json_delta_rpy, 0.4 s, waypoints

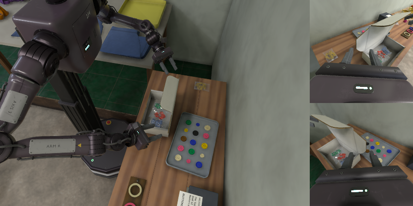R 472 -224 188, 63 62 -46, 70 -71 0, 50. L 469 167 189, 65 -61 -46, -68 -73 0, 49. Base. Camera 568 -634 997, -14 56 -81, 97 23 0

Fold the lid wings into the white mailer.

{"right": {"position": {"x": 47.4, "y": 13.3, "z": -11.0}, "rotation": {"roll": -4.5, "pitch": 6.8, "yaw": 10.0}}, "left": {"position": {"x": 49.5, "y": -14.0, "z": -11.8}, "rotation": {"roll": 4.4, "pitch": 6.9, "yaw": -10.4}}, "base": {"forward": 0.0, "left": 0.1, "turn_left": 0.0}}
